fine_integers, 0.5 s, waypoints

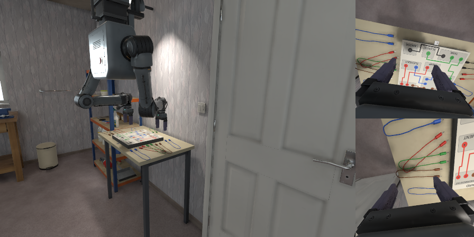R 385 73 990, 0 0 -100, 0 100 0, 94. L 220 324 1013, 0 0 -100, 0 100 0, 94. Base. Camera -415 -1071 1355, 63 75 -20, 76 -65 2
38548,7267,98990,-3,31409,11,9400,22048,32450,101253,3,31416,9,9400,0,0,0

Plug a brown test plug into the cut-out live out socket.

39113,4762,95268,-4133,31142,-6,5400,22063,32426,101163,0,31417,-2,9400,1,-1,0
